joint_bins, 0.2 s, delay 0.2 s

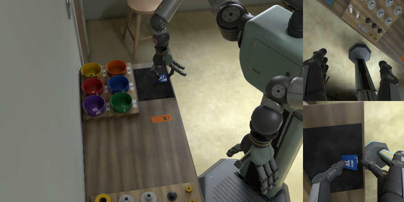R joints 63 117 -107 123 -52 -7 -57, 142 -531 846, -6 5 -100, -85 53 8, 37, tips 0 -29 145, 23 99 132, 0 25 146, -23 98 133. L joints 144 35 -123 118 -72 39 -104, 448 185 1183, 0 0 -100, 0 -100 0, 126, tips 0 76 145, 23 -74 147, 0 -74 147, -23 -74 147. Torso joints 777. Base. Camera 1073 473 2172, -43 -51 -74, -76 65 0

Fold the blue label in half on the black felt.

128 127 127 127 129 128 128 62 128 129 128 128 128 128 128 129 128 128 128 128 128 127 128 128 128 128 128 255 128 128 128 128 128 128 128 128 128 128 128 128 128 128 128 128
